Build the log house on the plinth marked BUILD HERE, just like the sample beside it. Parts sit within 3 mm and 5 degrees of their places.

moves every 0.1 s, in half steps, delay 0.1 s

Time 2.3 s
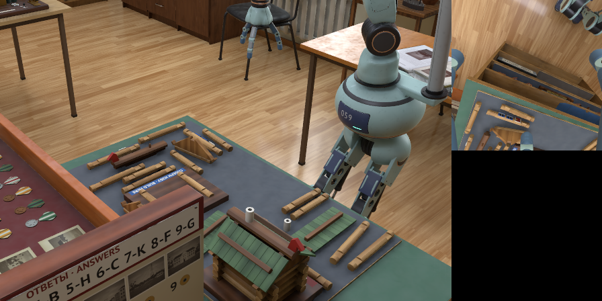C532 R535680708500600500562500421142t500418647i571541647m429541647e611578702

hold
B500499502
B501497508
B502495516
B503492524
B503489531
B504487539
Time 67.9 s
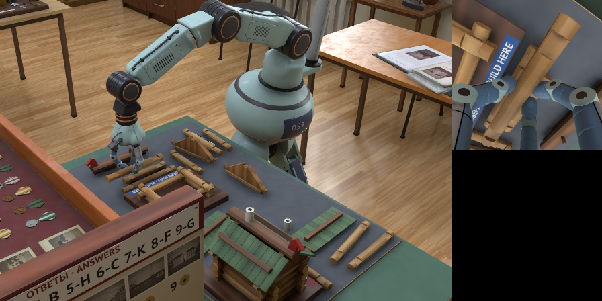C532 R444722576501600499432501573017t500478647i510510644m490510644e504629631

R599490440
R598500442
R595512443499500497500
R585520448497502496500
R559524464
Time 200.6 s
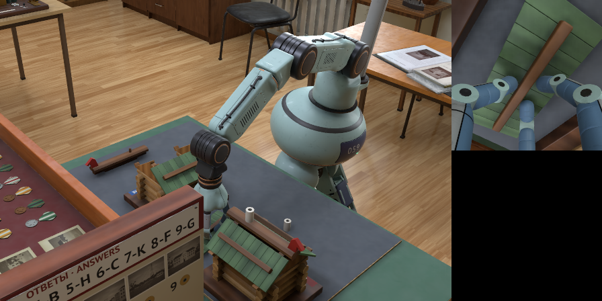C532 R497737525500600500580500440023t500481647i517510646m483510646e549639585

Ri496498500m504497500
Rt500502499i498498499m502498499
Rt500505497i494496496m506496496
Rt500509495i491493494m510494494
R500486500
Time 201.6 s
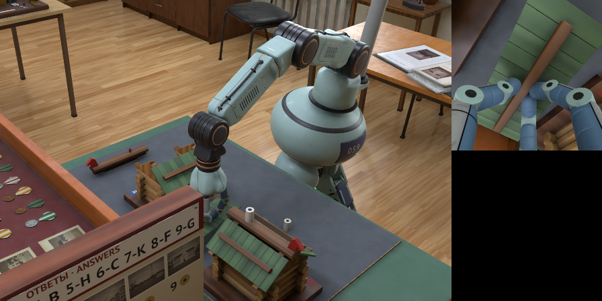C532 R496719527501600498579498439009t500484647i508507644m492507644e550626590

R471380541491504491500
R463386551491506488500
R455396562487506486500
R448410574485506482500
R439430587482508479500
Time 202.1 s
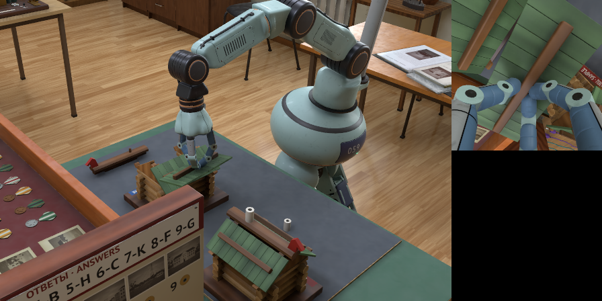C532 R486688541511599487575484436009t500484647i507507644m492507644e545614605

R431458597480510478500
R428494602480510478500
R432530600481510476500
R440562588482508479500
R449584572486506483500
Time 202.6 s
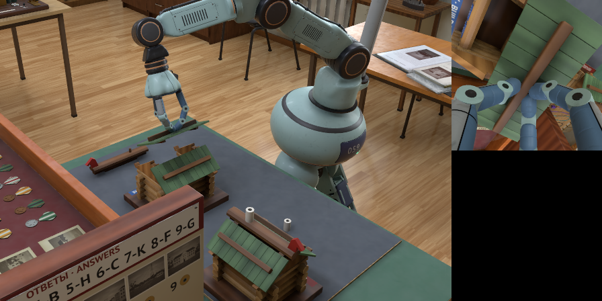C532 R468684567529590468563457435009t500484647i507507644m492507644e528620622

R465584552491504488500
R482568529495502493500
R493542512
R498516504
hold
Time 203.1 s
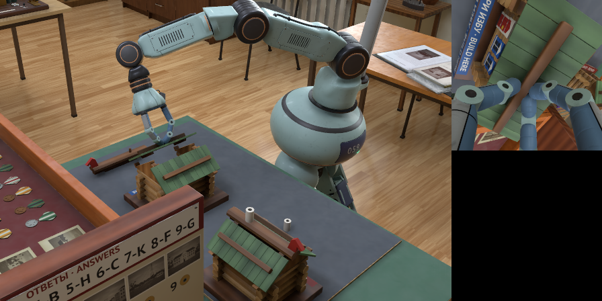C532 R462701576536585461557447437009t500484647i507507644m492507644e520630626

hold
R501500498
R501504498502500501500
R501508498504500500500
R501510498
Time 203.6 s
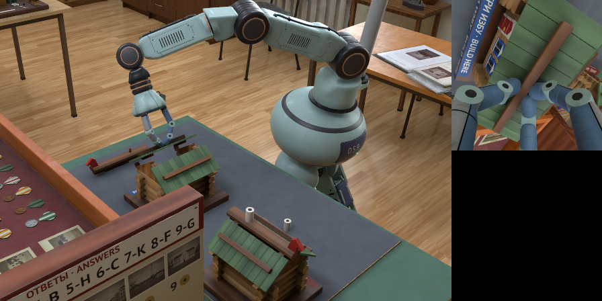C532 R462702576535586463558449436009t500484647i507507644m492507644e521630626

R504510497
R504510497
R504508497
R502508496
R501506498
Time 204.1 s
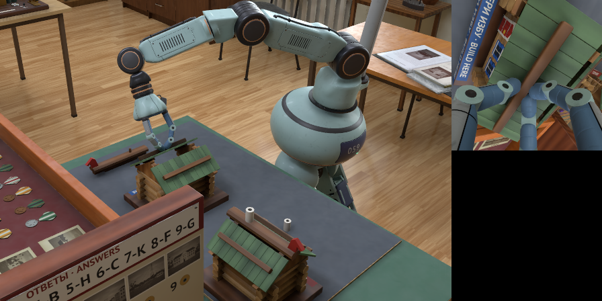C532 R463705575535586463558449436009t500484647i507507644m492507644e521631625

R501506498
R501506498
hold
hold
Rt500509496i496495497m504495497
R500498500t500503497i502498499m498498499
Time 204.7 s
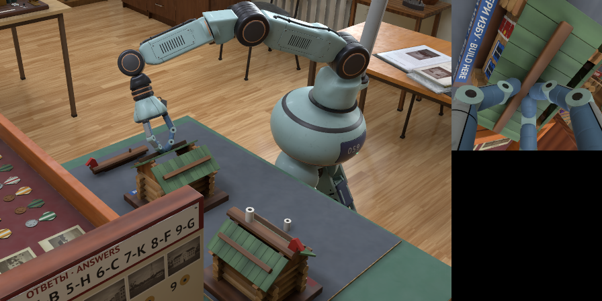C532 R463706575535586463558449436009t500484647i507507644m492507644e521631625

Rt500490499i514505502m486505502
R499496502t500482500i522510503m478510503
R498484504t500482501i522511503m478510503
R493472508501500503500t500489501i513507502m487507502
R481476517506500506500i505503500m495503500
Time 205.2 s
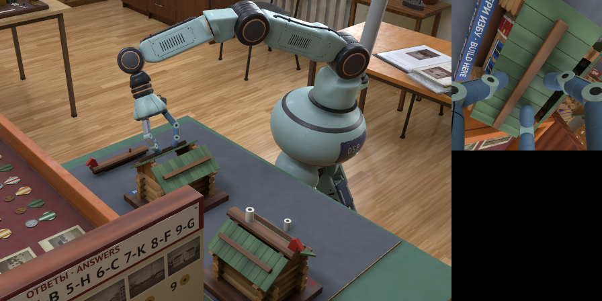C532 R462703576534586463558450436053t500465647i529517647m470517647e521630625

R468492530510500510500m499501500
R452520547518500517500
R439542558524500522500t500501500
R434556562528500524500
R432560561529500527500
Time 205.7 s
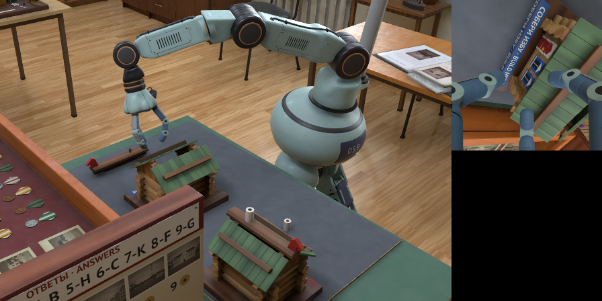C532 R448709589520596480564472429055t500465647i530518646m469518647e518636627

R432564561529500527500
R435564560527500526500
R436562559525500525500
R442554552522500521500
R458544539516500516500
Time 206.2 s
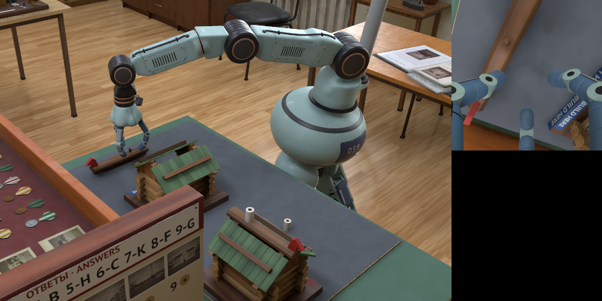C532 R430725606498600503567504426054t500465647i530518646m469518647e513649629

R473534524512500511500
R487516511
R496506503
hold
hold
R498510499
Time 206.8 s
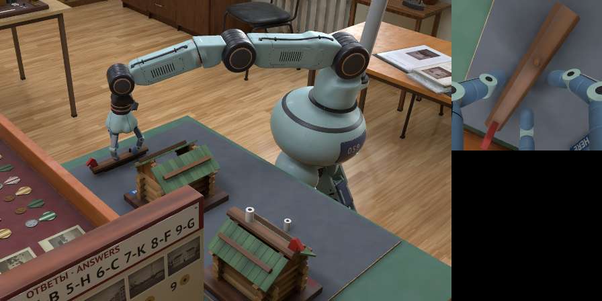C532 R426730609493599508567511427054t500465647i530518646m469518647e513653629

R499520497
R501524498503500499500
R500522500
R500516500500500500500
R500512500
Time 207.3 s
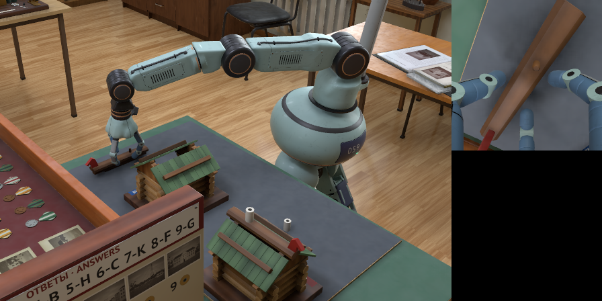C532 R426735609493599510567512427054t500465647i530518646m469518647e512658629

R500506500
R500504500
hold
hold
hold
Rt500512500i490494500m510494500
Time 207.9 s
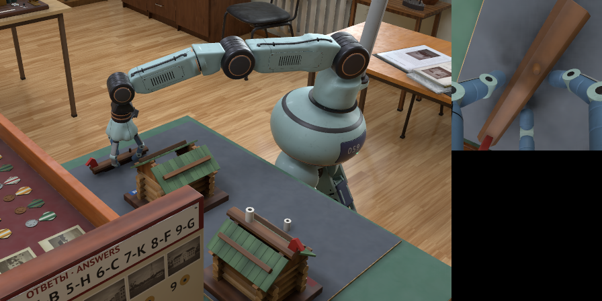C532 R426736609493599509567511427054t500465647i530518646m469518647e512658629

hold
Rt500506500i491494500m509495500
Rt500499499i496497500m499500500
Rt500506498i498497499m503497499
Rt500511496i493495496m508494496
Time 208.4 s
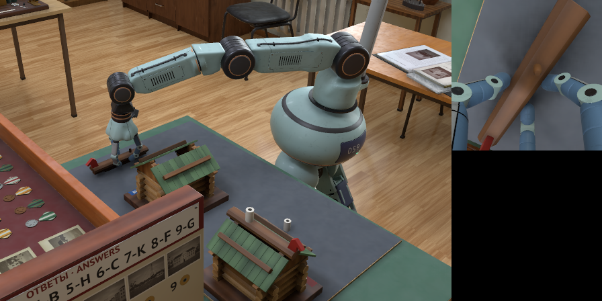C532 R426736609493599509567511427039t500471647i522514647m477514647e512658629

Rt500515495i489492494m513492494
Rm512491494
R501488498500502500500m507492496
R503466495500508500500m506492497
R511440488497522501500
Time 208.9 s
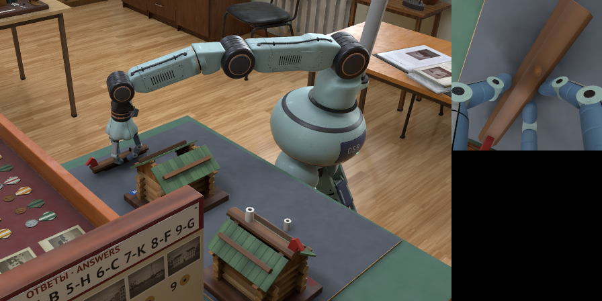C532 R426733609494599509565511425030t500473647i516514644m484514644e512656628

R520414479495542502500
R527402471494560503500
R531414469495568502500
R533428465493572501500
R532440467493572501500
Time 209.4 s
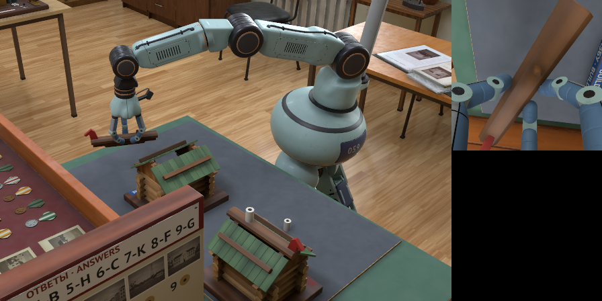C532 R434710601495600507515507401030t500473647i516514644m485514645e518637625

R533448468493572501500
R534456466494572499500
R534460466494574499500
R532466467496572500500
R534470466496572498500
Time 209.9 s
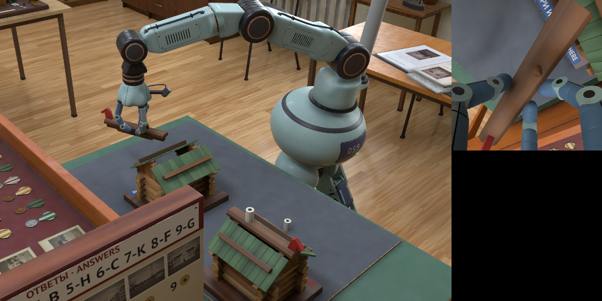C532 R443698592498600503448502414030t500473647i516514644m485514645e525626622

R534474466495572497500
R534478466495574497500
R534480466497574496500
R534484466497574496500
R534486466497574496500
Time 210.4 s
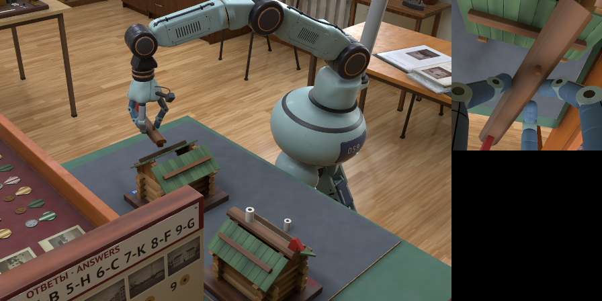C532 R453692582501600500405501468030t500473647i516514644m485514645e530619618

R534490466498572495500
R534494466498572495500
R535498465498574495500
R537500466498572495500
R537504466498570495500
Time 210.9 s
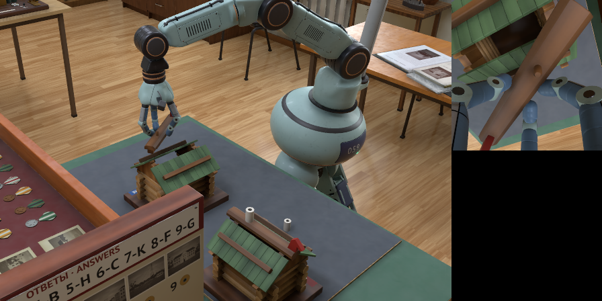C532 R463691573504600497407505536030t500473647i516514644m485514645e536615615

R534510466498566495500
R529516472500556496500
R519520481500540496500
R511516488499522497500
R505508496501510498500
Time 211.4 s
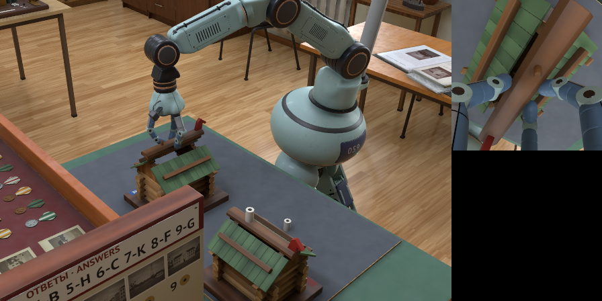C532 R470695566506600494432508573030t500473647i516514644m485514645e539613612

hold
hold
R500500500
R501504498
R501508498501500498500
R501510498
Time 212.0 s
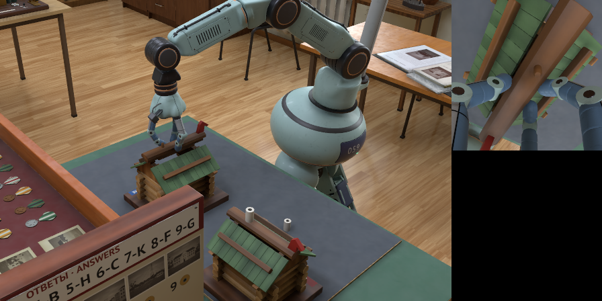C532 R470696566507600495433508574030t500473647i516514644m485514645e539614611

R500510500
R500510500
R500510500
R500508500
R500508500
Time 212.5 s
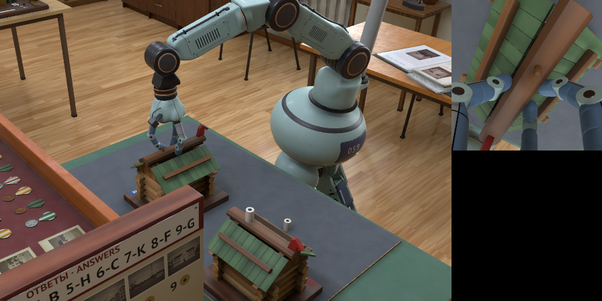C532 R470699566507600495433508574030t500473647i516514644m485514645e538615611

R502506501
R502504501
R500502500
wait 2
Rt500511496i496494498m504494497
Rt500504498i503498500m496498500
Rt500495500i511503502m488503502
Rt500492499i514504502m486505502
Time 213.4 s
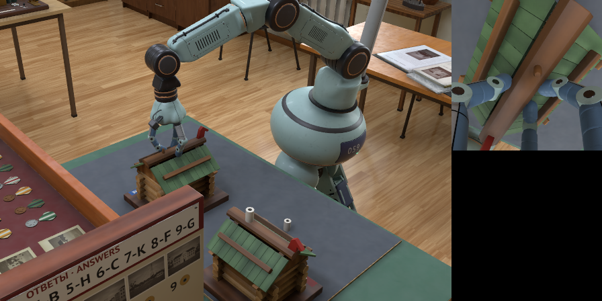C532 R470700566507600495433508574032t500472647i517514644m484514644e538615611

Rt500492500i515504502m485504502
Rt500496500i513504502m488503501
Ri511503501m495501500
Ri509503502m501500500
R500490500i505501501
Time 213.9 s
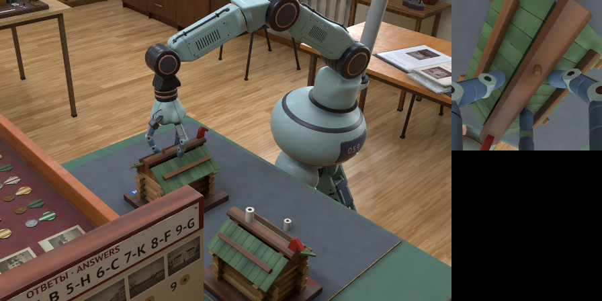C532 R470700566507600495433508574059t500464647i533519646m467518647e538615611

R500468500i502500501
R506452497500498500500i497499500
R517448493500496500500i495498499
R538468484502492501500i495499499
R564494474501486503500
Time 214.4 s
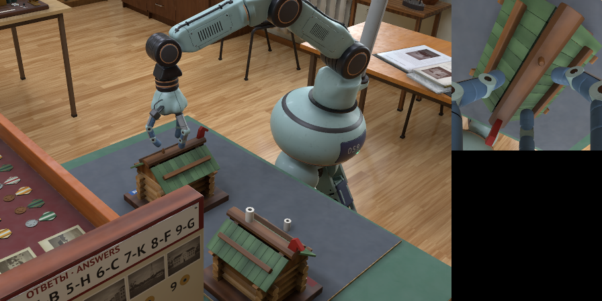C532 R473690565507600495431508572057t500464647i533518647m469518647e542610611

R585520465501482503500
R596538461501482503500
R599550461501480503500
R598554462501480503500
R596556461501482503500
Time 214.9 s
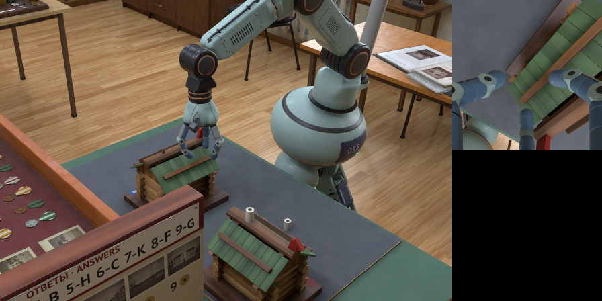C532 R497699555504600497420505559056t500464647i531518646m469518647e558602606

R598558462501482503500
R595556463502480501500
R595558463502480501500
R595558463501482503500
R598558462501482503500
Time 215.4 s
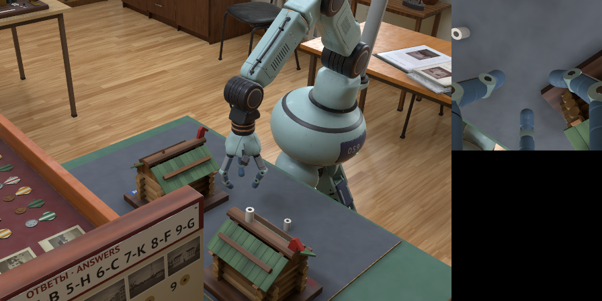C532 R524715545502600499410502544056t500464647i531518646m469518647e570602597

R595556463502482501500
R590552465502484501500
R574542470499486502500
R551532482500490500500
R528522490
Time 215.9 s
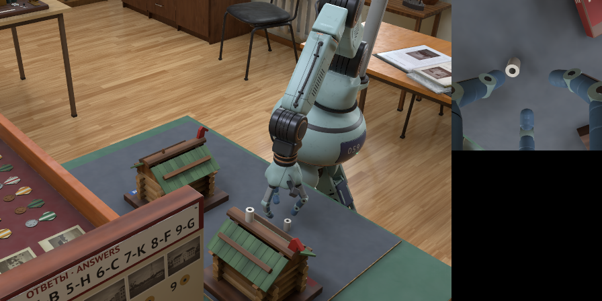C532 R547729536500600501404499529056t500464647i531518646m469518647e579607589

R510510494
hold
hold
hold
R499508502t500512500i490494500m510494500
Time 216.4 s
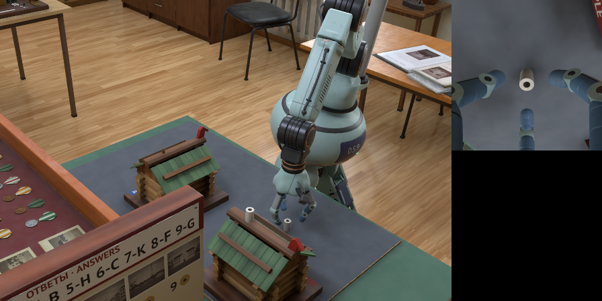C532 R549731535500600501404500529056t500464647i531518646m469518647e580607588

R502518501
R502522501t500512500i490494500m510494500
R502522501t500503499i496498499m504497499
R500518500t500506498i492495497m508495497
R500512500t500502499i498499499m502499499
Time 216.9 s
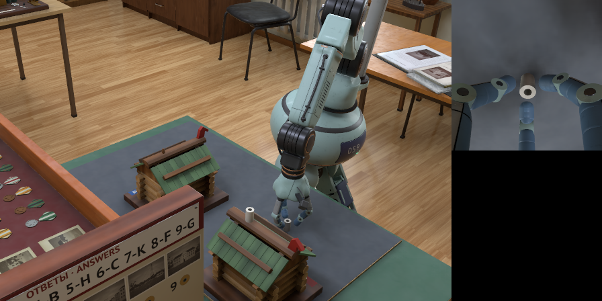C532 R550736535500600501404500529029t500478646i520511646m481511646e579610586

R500506500t500505499i495497498m506497498
R500504500t500499502i501501502m498501502
Rt500501500i498499500m502499500
Rt500497501i502501502m497502502
Rm498501501
hold
Rt500505500i496498500m504498500
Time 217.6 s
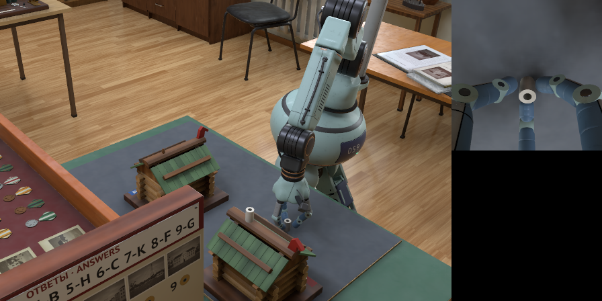C532 R550737535500600501404500529026t500478646i518511647m482510647e579611586

Rt500510500
Rt500505500i495497500m505497500
Rt500505500i496497500m504497500
Rt500501500i499499500m501499500
Rt500504498i496498497m504498497
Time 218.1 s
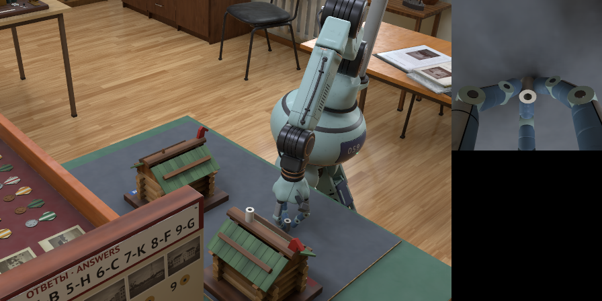C532 R550737535500600501404500529016t500485647i514508647m486508647e579611586

Rt500507496i491495495m508495495
hold
R497496501
R489478503m507496497
R477456505500504500500i492495496
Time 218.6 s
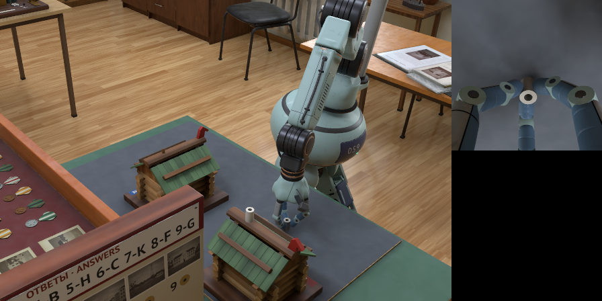C532 R549735535500600501404500529014t500487646i514508646m487507646e579610587

R452432513500510500500
R429418521500514500500
R414416524500516500500
R407420524500516500500
R406426526502518501500
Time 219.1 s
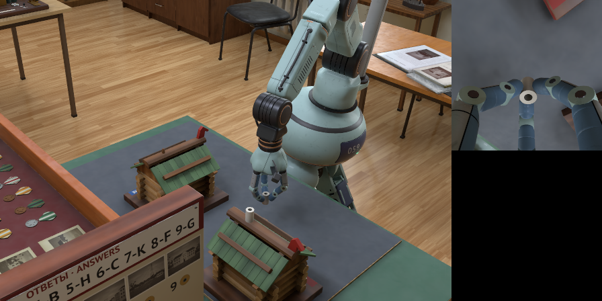C532 R529714540500600500409500541014t500487646i514508646m487507646e572602596

R403426527502520501500
R401430528500518500500
R398434529499518502500
R395440529501520503500
R395446529502520501500
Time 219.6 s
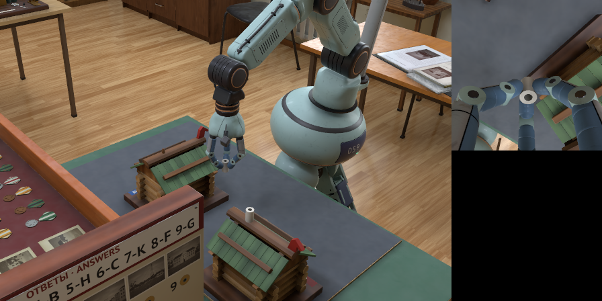C532 R501695548500600500418500557014t500487646i514508646m487507646e561602603

R391452529500520500500
R387458532500520500500
R390472531500520500500m508497497
R400490529499518502500
R424508522499512502500
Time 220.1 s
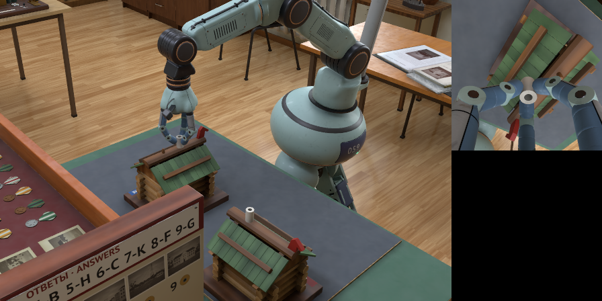C532 R472685557500600500430500572013t500487646i514508646m487508646e542615607

R452520513502506501500
R477516505502504501500
hold
R502500501499500502500
R503500499
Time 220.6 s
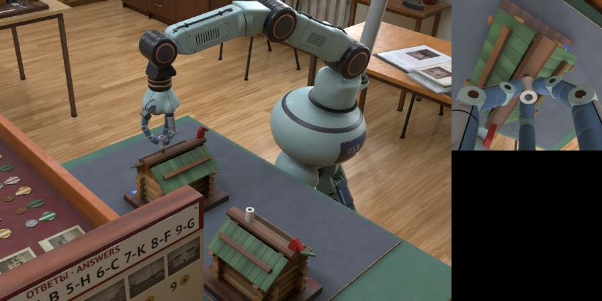C532 R465688559500600501433500574013t500487646i514508646m487508646e537621607

hold
hold
hold
R500502500502500501500
R501506498505500503500
R504510497505500503500
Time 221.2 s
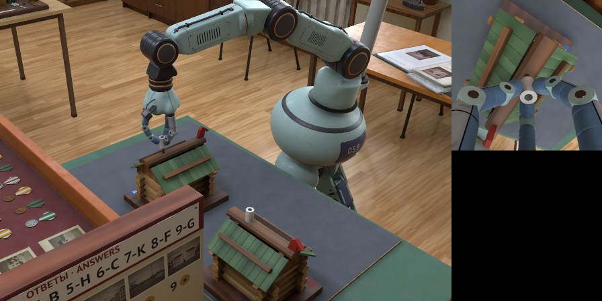C532 R465688559499600502433498574013t500487646i514508646m487508646e537621606

R503512499
R500510500
R497510501
R500510500
R500510500t500505498m507496496
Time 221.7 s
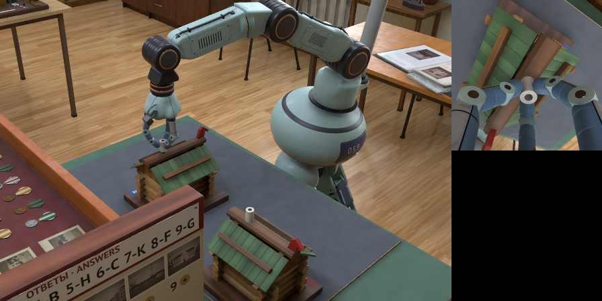C532 R465691558498600503433496574013t500487646i514508646m487508646e537621606

R500508500
R500506500
R500504500
hold
hold
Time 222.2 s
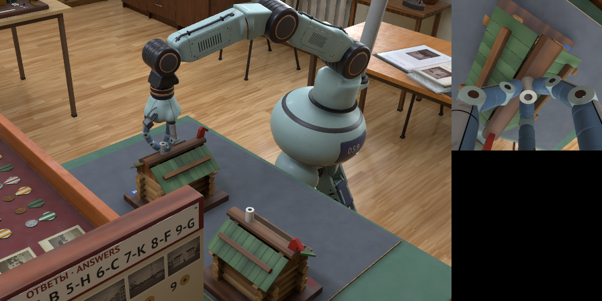C532 R465693558498600503433496574013t500486646i514508646m487507646e537622606

Rt500503499i495498498m504498498
R500502500t500501500i499500500m501500500
Rt500498500i502501500m498501500
Rt500496500i503502500m497502500
Rt500489500i508504500m492504500
